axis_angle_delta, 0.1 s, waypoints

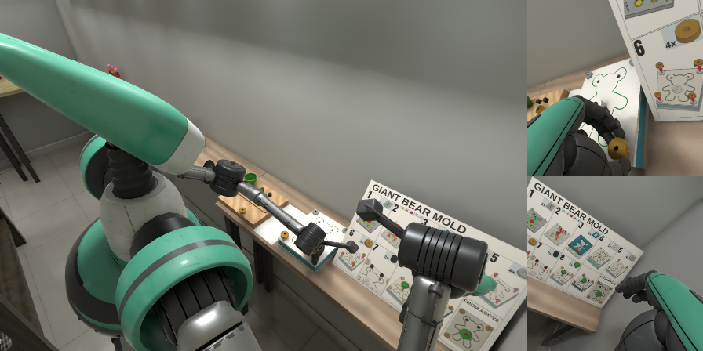R 338 -401 369, 0 0 -100, 100 0 0, 96, tips 15 -12 123, 21 106 124, 4 106 125, -13 107 122, -28 104 102. L 415 -79 67, 0 0 -100, -74 -67 0, 23, tips 15 -28 124, 23 -66 125, 6 -66 125, -10 -40 66, -21 -39 59. Base. Camera -12 -479 810, 42 68 -60, 83 -55 -3

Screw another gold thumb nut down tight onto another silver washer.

right position: 0.0 0.0 0.1; rotation: -0.64 -0.64 0.42 0.1
left position: -0.1 0.0 -0.1; rotation: 0.01 0.01 -1.00 37.2; gripper: 0.6; thumb: 0.1 -1.1 -0.3; index: -0.1 0.7 -0.1; middle: 0.0 0.6 -0.2; ring: 0.0 0.0 -0.4; little: 0.1 0.0 -0.3
base: 0.0 0.0 0.0
